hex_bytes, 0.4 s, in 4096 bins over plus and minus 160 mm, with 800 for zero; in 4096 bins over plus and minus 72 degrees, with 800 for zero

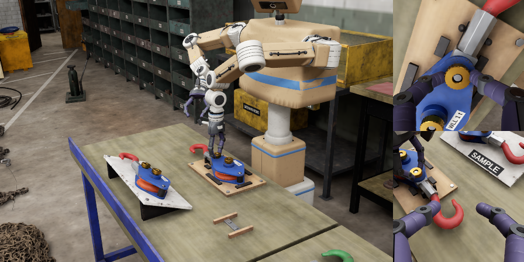R -31 636 1763, -20 57 -80, -97 0 24, 46, tips 0 -31 146, 0 31 147. L 53 736 1569, 0 100 0, 53 0 85, 27, tips 0 21 145, 0 -23 146. Base. Camera 807, -1 37 93, 100 4 0

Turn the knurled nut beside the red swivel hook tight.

800800800800800800A38800800800800800800800800800800800800BFC80095987E80062D8C7800800800
